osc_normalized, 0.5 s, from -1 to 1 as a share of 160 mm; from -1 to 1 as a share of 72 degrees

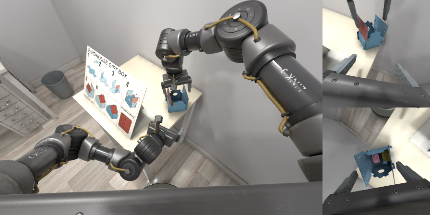R 602 -103 124, 1 -18 -98, -9 98 -18, 110. L 436 -55 90, 73 -44 -53, -52 -86 0, 110. Base. Camera 122 -3 691, 56 -2 -83, -4 -100 0

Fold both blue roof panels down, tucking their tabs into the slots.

[0.000, 0.002, -0.042, -0.005, -0.003, 0.011, -1.00, 0.000, 0.000, 0.000, 0.000, 0.000, 0.000, -0.99, 0.000, 0.000, 0.000]
